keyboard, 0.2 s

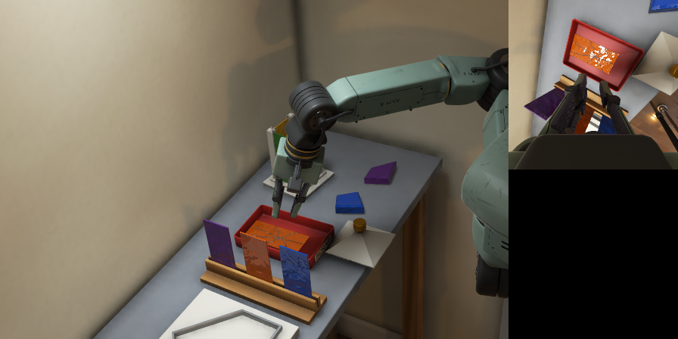R -44 858 1052, -27 95 13, 95 29 -14, 22. Base. Camera 988, -7 59 81, 99 12 0

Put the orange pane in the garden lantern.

> a6 r15 s7 i1 q8 l2
